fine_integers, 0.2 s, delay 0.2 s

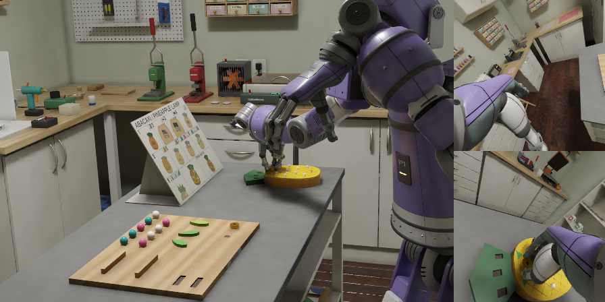R 16 -775 912, 0 0 -100, -96 -29 0, 17, tips 15 30 124, 24 64 126, 6 61 125, -10 43 56. L 427 234 1281, 0 0 -100, -100 0 0, 96, tips 15 12 123, 21 -106 124, 4 -106 125, -13 -107 122. Base. Camera 954 1235 1569, -35 -90 -26, -93 37 -4
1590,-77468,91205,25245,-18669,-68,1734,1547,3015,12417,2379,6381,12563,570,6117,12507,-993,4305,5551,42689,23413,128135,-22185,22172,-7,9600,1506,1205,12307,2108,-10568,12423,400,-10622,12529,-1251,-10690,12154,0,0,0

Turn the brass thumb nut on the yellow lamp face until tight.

1553,-77555,91282,29895,-9736,-50,2358,1557,2740,12427,2389,6661,12542,565,6370,12516,-989,4223,5617,42684,23439,128128,-22187,22174,-11,9600,1506,1205,12307,2108,-10568,12423,400,-10622,12529,-1252,-10690,12154,-11,-22,-3
